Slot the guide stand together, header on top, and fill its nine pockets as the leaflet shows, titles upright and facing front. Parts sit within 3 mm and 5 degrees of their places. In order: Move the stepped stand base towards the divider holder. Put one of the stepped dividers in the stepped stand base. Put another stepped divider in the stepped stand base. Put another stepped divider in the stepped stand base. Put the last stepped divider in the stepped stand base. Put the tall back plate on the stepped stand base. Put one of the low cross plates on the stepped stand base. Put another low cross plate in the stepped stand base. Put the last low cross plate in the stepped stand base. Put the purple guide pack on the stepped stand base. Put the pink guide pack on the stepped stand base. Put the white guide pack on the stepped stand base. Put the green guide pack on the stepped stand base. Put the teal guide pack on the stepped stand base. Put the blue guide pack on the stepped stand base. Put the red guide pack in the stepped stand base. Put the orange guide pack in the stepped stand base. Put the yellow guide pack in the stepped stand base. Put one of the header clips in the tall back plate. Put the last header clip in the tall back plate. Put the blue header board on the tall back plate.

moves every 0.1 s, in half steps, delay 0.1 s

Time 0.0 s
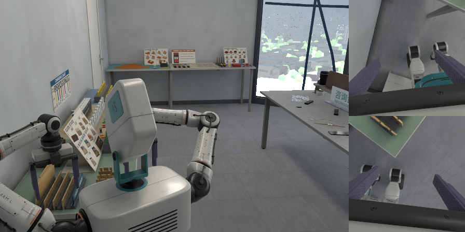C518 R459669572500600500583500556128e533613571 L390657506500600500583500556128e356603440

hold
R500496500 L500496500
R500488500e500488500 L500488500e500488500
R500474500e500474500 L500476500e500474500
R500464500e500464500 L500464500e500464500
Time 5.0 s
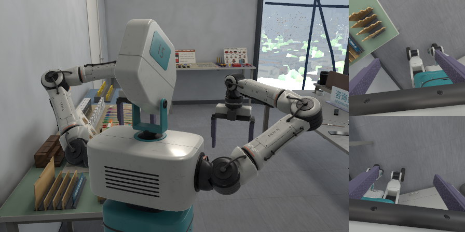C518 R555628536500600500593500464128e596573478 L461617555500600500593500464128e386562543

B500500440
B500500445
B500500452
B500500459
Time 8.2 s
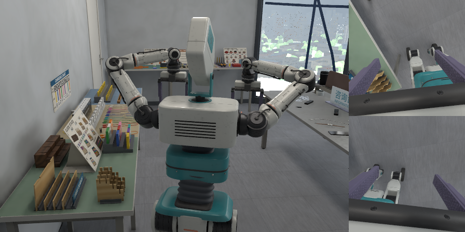C518 R591628657500600500598500480128e642572598 L495616660500600500598500480128e425562636

B569502538
B567502537
B565502535
B562502533
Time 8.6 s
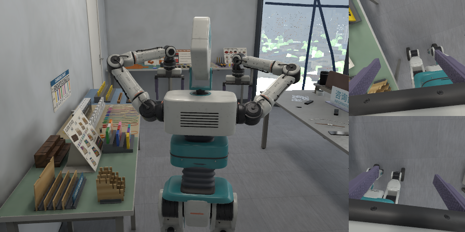C518 R585628695500600500600500492128e642572642 L489616687500600500600500492128e422562655

B559502532
B556502530
B552501528
B547501526
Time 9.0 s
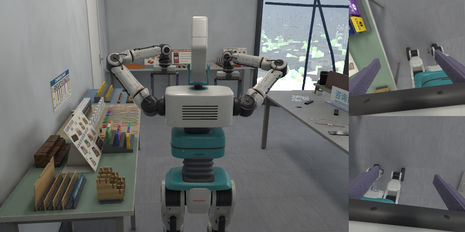C518 R576628726500600500600500501128e638572680 L482616709500600500600500501128e418562671

B542501523
L501500497 B538501520
B533500518
R502500499 B528500515
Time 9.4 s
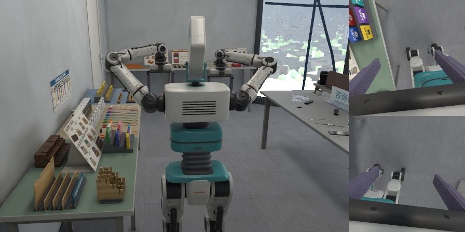C518 R568628747500600500600500508128e633572707 L476616723500600500600500508128e414562682

B523500512
B517500509
B511500507
B506500503
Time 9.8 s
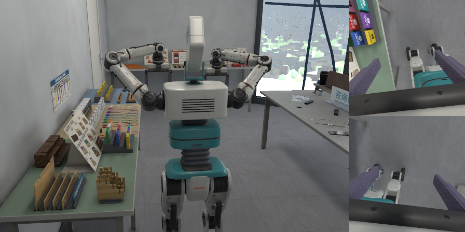C518 R564628758500600500599500512128e630572721 L472617731500600500599500512128e412562688

B504500504
B507500511
B514501522
B522501534
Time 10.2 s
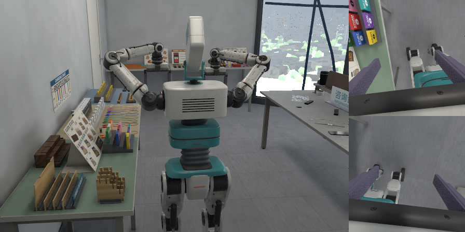C518 R561628761500600500599500514128e628572726 L470616732500600500599500514128e411562688

B530501544
B536501553
L498500501 B540502561
R497500502 B544503567
